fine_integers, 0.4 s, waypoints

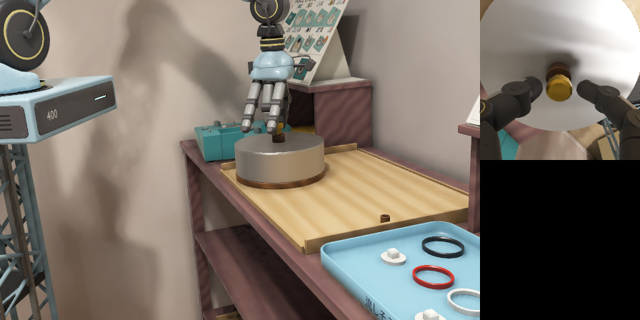R 538 346 148, 0 0 -100, -23 -97 0, 38, tips 0 -32 176, 30 122 159, 0 29 177, -30 125 157. Camera 700 -925 402, -20 95 -26, 98 18 -7
53823,34551,14847,31193,-3589,46,3761,0,-3181,17555,3034,12233,15918,0,2910,17745,-3034,12471,15699

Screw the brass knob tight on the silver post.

53868,34507,14861,30137,8833,57,3774,0,-3117,17540,3034,12475,15683,0,2921,17738,-3034,12460,15709
